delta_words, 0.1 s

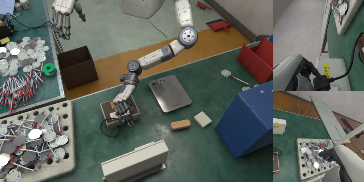R -245 457 642, 0 100 0, -41 0 -91, 96, tips 15 -12 123, 21 106 124, 4 106 125, -13 107 122, -28 104 102. L -62 754 413, 28 63 -73, 78 30 56, 16, tips 15 -25 124, 15 -67 125, 6 -45 63, -10 -43 56, -22 -42 51. Camera 903, -2 80 59, 100 3 0

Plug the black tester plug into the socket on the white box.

R right 0 L right 9 down 12 near 25 tipnear 2 cw 6 tipright 7 close 15t505458481i509545476m500500500r500501500l501500500
